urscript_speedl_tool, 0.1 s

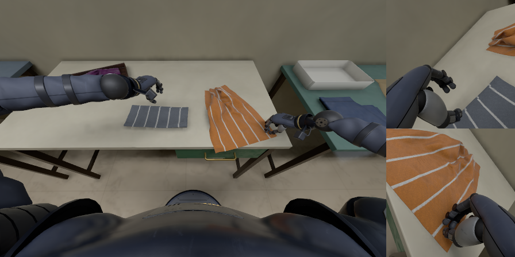R 382 547 335, 0 100 1, -57 -1 82, 2, tips 15 39 124, 24 56 125, 7 55 125, -10 40 66, -22 39 59. L -164 410 438, 8 97 24, -31 25 -92, 40, tips 15 -20 124, 24 -74 126, 6 -74 125, -10 -40 66, -21 -39 60. Base. Head 0 57. Camera 1402, 0 84 54, 100 0 0

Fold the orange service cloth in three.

speedl(in_tool([0.024, -0.082, 0.000, 0.02, 0.02, 0.37]), a=5) # right
rq_move(240) # right
set_thumb([0.000, 0.000, 0.000]) # right
set_index([0.000, 0.000, 0.000]) # right
set_middle([0.000, 0.000, 0.000]) # right
set_ring([0.000, 0.000, 0.000]) # right
set_little([0.000, 0.000, 0.000]) # right
speedl(in_tool([0.000, 0.000, 0.000, 0.00, 0.00, 0.00]), a=5) # left
rq_move(149) # left
set_thumb([0.000, 0.000, 0.000]) # left
set_index([0.000, 0.000, 0.000]) # left
set_middle([0.000, 0.000, 0.000]) # left
set_ring([0.000, 0.000, 0.000]) # left
set_little([0.000, 0.000, 0.000]) # left
set_base([0.000, 0.000, 0.00])
set_head([0.00, 0.00])
